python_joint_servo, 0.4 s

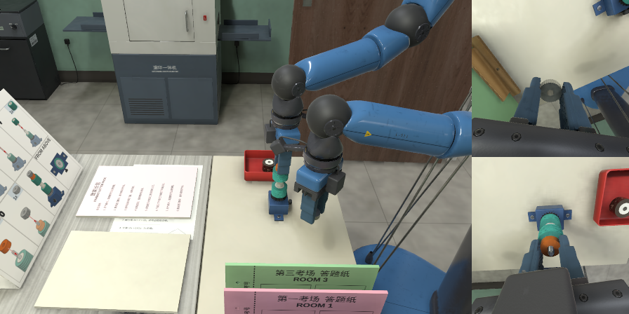R joints -44 32 51 0 -83 20, 465 153 143, 0 0 -100, 41 -91 0, 26. L joints 20 -8 110 0 -102 137, 367 321 172, 0 0 -100, -38 -92 0, 29. Torso joints 816. Base. Camera 343 928 746, 24 -77 -60, -95 -30 0
right.servo_j([-0.764, 0.558, 0.893, -0.002, -1.454, 0.343])
right.gripper.move(0.026)
left.servo_j([0.352, -0.138, 1.920, 0.001, -1.780, 2.396])
left.gripper.move(0.029)
torso.move(0.816)
base.move(0.000, 0.000, 0.000)

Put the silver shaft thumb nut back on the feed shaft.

right.servo_j([-0.764, 0.557, 0.893, -0.002, -1.452, 0.343])
right.gripper.move(0.041)
left.gripper.move(0.000)
